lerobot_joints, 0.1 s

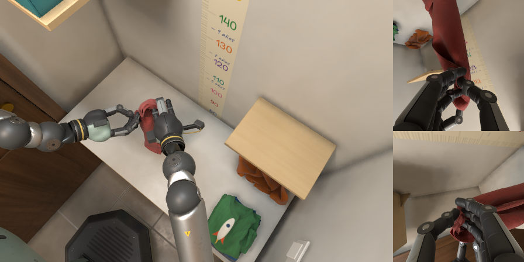R joints 103 54 -81 104 -38 6 -80, 674 -90 515, 59 72 -37, -23 -29 -93, 0, tips 0 -6 142, 23 3 144, 0 12 147, -23 5 145. L joints 131 28 -107 120 -50 -24 43, 606 -28 465, 78 -40 -48, 58 74 34, 0, tips 0 6 145, 23 6 143, 0 -11 150, -23 5 143. Torso joints 747. Base. Camera 450 -357 1176, 30 19 -94, 55 -83 1
{"right_j1.pos": 103.5, "right_j2.pos": 54.0, "right_j3.pos": -80.9, "right_j4.pos": 103.7, "right_j5.pos": -38.5, "right_j6.pos": 6.4, "right_j7.pos": -79.6, "right_grip.pos": 0, "right_thumb_x.pos": 0.0, "right_thumb_y.pos": -6.1, "right_thumb_z.pos": 142.3, "right_index_x.pos": 23.0, "right_index_y.pos": 3.0, "right_index_z.pos": 144.3, "right_middle_x.pos": 0.0, "right_middle_y.pos": 12.0, "right_middle_z.pos": 146.6, "right_ring_x.pos": -23.0, "right_ring_y.pos": 5.4, "right_ring_z.pos": 144.6, "left_j1.pos": 130.6, "left_j2.pos": 27.7, "left_j3.pos": -106.8, "left_j4.pos": 119.8, "left_j5.pos": -49.7, "left_j6.pos": -24.5, "left_j7.pos": 43.2, "left_grip.pos": 0, "left_thumb_x.pos": 0.0, "left_thumb_y.pos": 5.9, "left_thumb_z.pos": 145.3, "left_index_x.pos": 23.0, "left_index_y.pos": 5.6, "left_index_z.pos": 143.4, "left_middle_x.pos": 0.0, "left_middle_y.pos": -10.8, "left_middle_z.pos": 149.7, "left_ring_x.pos": -23.0, "left_ring_y.pos": 4.8, "left_ring_z.pos": 143.2, "t1.pos": 746.6, "forward.pos": 0.0, "left.pos": 0.0, "turn_left.pos": 0.0}

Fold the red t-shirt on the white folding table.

{"right_j1.pos": 102.9, "right_j2.pos": 54.3, "right_j3.pos": -80.8, "right_j4.pos": 104.9, "right_j5.pos": -38.4, "right_j6.pos": 5.6, "right_j7.pos": -78.2, "right_grip.pos": 0, "right_thumb_x.pos": 0.0, "right_thumb_y.pos": 0.7, "right_thumb_z.pos": 139.2, "right_index_x.pos": 23.0, "right_index_y.pos": 2.9, "right_index_z.pos": 144.3, "right_middle_x.pos": 0.0, "right_middle_y.pos": 2.9, "right_middle_z.pos": 143.4, "right_ring_x.pos": -23.0, "right_ring_y.pos": 3.8, "right_ring_z.pos": 144.4, "left_j1.pos": 133.8, "left_j2.pos": 27.9, "left_j3.pos": -106.7, "left_j4.pos": 119.1, "left_j5.pos": -53.1, "left_j6.pos": -19.2, "left_j7.pos": 37.6, "left_grip.pos": 0, "left_thumb_x.pos": 0.0, "left_thumb_y.pos": -9.0, "left_thumb_z.pos": 137.4, "left_index_x.pos": 23.0, "left_index_y.pos": 5.3, "left_index_z.pos": 143.9, "left_middle_x.pos": 0.0, "left_middle_y.pos": 6.1, "left_middle_z.pos": 142.6, "left_ring_x.pos": -23.0, "left_ring_y.pos": 4.5, "left_ring_z.pos": 143.7, "t1.pos": 746.6, "forward.pos": 0.0, "left.pos": 0.0, "turn_left.pos": 0.0}
